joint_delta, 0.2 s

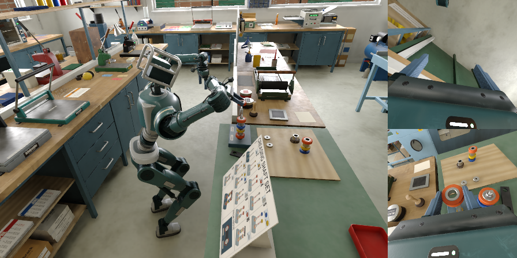R joints 133 35 -106 120 -110 100 105, 481 -188 220, 74 -41 -54, -48 -87 0, 48. L joints 138 55 -117 103 -62 98 -137, 412 284 161, 0 0 -100, 0 100 0, 110. Torso joints 266. Base. Camera -134 -1245 807, 24 81 -54, 95 -31 -4

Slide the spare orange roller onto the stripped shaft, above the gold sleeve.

R484504491519481494518492 B500500500
